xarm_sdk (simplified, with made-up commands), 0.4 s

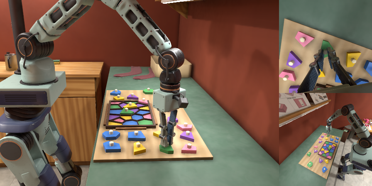R 532 -265 50, 0 0 -100, -82 -58 0, 14. Base. Camera 386 -1007 477, 6 94 -32, 100 -6 2
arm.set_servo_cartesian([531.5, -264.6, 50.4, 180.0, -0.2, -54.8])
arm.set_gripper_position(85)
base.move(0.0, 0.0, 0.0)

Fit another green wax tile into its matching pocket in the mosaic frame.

arm.set_servo_cartesian([526.0, -243.6, 92.8, 180.0, -0.3, -48.7])
arm.set_gripper_position(54)
